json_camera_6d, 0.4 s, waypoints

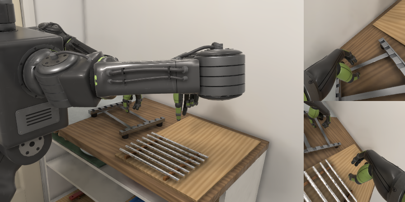R 98 45 986, -4 93 37, 32 -34 89, 33, tips 15 23 124, 23 71 125, 6 71 125, -10 41 66, -21 39 60. L -86 32 1214, -4 93 37, -66 25 -71, 33, tips 15 -24 124, 23 -74 125, 6 -72 125, -10 -41 63, -21 -39 59. Base. Camera 524, 4 -93 -37
{"right": {"position": [0.098, 0.045, 0.986], "rotation": [-0.947, -0.154, 0.281, 0.318, -0.336, 0.887], "gripper": 0.033, "thumb": [0.015, 0.023, 0.124], "index": [0.023, 0.071, 0.125], "middle": [0.006, 0.071, 0.125], "ring": [-0.010, 0.041, 0.066], "little": [-0.021, 0.039, 0.060]}, "left": {"position": [-0.086, 0.032, 1.214], "rotation": [0.753, 0.266, -0.602, -0.657, 0.254, -0.709], "gripper": 0.033, "thumb": [0.015, -0.024, 0.124], "index": [0.023, -0.074, 0.125], "middle": [0.006, -0.072, 0.125], "ring": [-0.010, -0.041, 0.063], "little": [-0.021, -0.039, 0.059]}, "base": [0.000, 0.000, 0.000]}

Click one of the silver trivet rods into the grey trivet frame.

{"right": {"position": [0.097, 0.045, 0.986], "rotation": [-0.947, -0.154, 0.281, 0.318, -0.337, 0.886], "gripper": 0.033, "thumb": [0.014, 0.023, 0.124], "index": [0.023, 0.071, 0.125], "middle": [0.006, 0.071, 0.125], "ring": [-0.010, 0.041, 0.065], "little": [-0.021, 0.039, 0.060]}, "left": {"position": [-0.162, -0.017, 1.243], "rotation": [0.753, 0.272, -0.598, -0.656, 0.244, -0.714], "gripper": 0.028, "thumb": [0.015, -0.025, 0.124], "index": [0.024, -0.069, 0.126], "middle": [0.006, -0.069, 0.125], "ring": [-0.010, -0.041, 0.065], "little": [-0.021, -0.039, 0.060]}, "base": [0.000, 0.000, 0.001]}
